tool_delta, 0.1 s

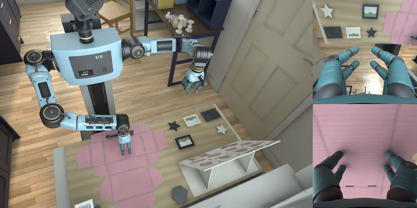R -102 1023 531, 0 100 0, -28 0 96, 89, tips 19 -54 131, 19 51 131, -19 54 131, -19 -55 131. L 235 717 702, 0 100 0, -93 0 -36, 26, tips 19 21 131, 19 -21 131, -19 -21 131, -19 21 131. Base. Camera 1051, 6 77 63, 100 -8 0

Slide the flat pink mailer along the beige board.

R500519506500500518505t500501501i500506500m500500500r500502500 L500500500500500500501t500500500i500500500m500500500r500500500 B500500500
